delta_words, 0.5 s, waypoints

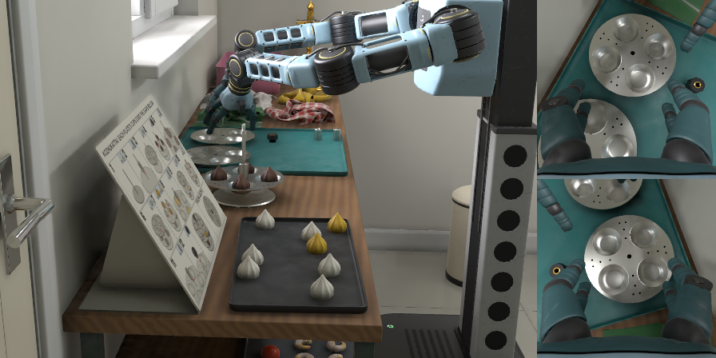R -105 488 2198, -18 82 -55, -95 0 31, 108, tips 18 -62 131, 19 62 131, -19 62 131, -19 -62 131. L -100 488 2061, -21 82 53, 93 -1 38, 108, tips 19 62 131, 19 -62 131, -19 -61 131, -19 61 131. Base. Camera 564, 0 30 95, 100 -1 0

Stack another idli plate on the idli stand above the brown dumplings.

R up 1 near 3 tipaway 0 open 1t500500499i500500500m500500500r500500500 L near 2 tipaway 0 open 1i500499500m500500500r500500500 B500467500
